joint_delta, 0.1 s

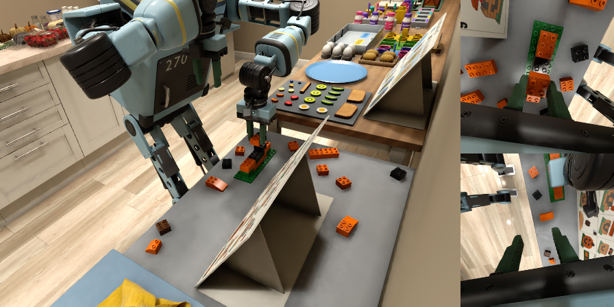R joints 120 36 -75 133 -73 100 -1, 320 -123 321, 0 0 -100, 99 17 0, 48. L joints 112 8 -107 99 86 -73 9, 405 -25 109, -1 0 -100, -99 -13 1, 31. Torso joints 433. Base. Camera 905 -692 652, -55 60 -58, 77 64 -8

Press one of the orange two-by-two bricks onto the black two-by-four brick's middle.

R500501500500500500499500 L500500500500500500500471 B500500500
